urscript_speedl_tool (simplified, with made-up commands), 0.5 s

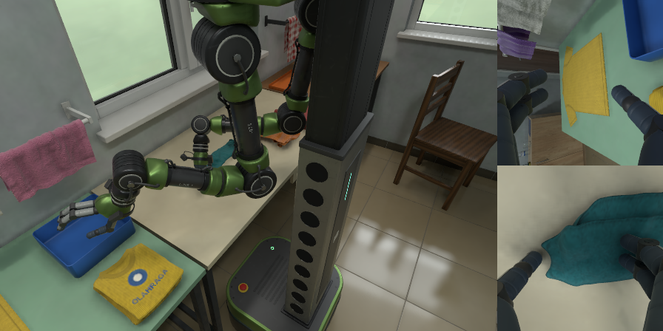R -204 814 934, 1 100 4, 12 -4 99, 86, tips 0 -52 146, 12 51 147, -12 51 146. L -455 592 501, -86 44 -24, 37 88 29, 70, tips 0 44 146, 12 -44 147, -12 -43 147. Base. Camera 979, -2 62 78, 100 3 0

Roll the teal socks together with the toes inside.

right: speedl(in_tool([0.001, 0.011, 0.000, 0.00, 0.00, 0.00]), a=5)
right: rq_move(192)
right: set_thumb([0.000, 0.044, -0.007])
right: set_index([0.000, -0.040, -0.004])
right: set_middle([0.000, -0.040, -0.005])
left: speedl(in_tool([0.000, 0.000, 0.000, 0.00, 0.00, 0.00]), a=5)
left: rq_move(113)
left: set_thumb([0.000, 0.000, 0.000])
left: set_index([0.000, 0.000, 0.000])
left: set_middle([0.000, 0.000, 0.000])
set_base([0.000, 0.000, 0.000])
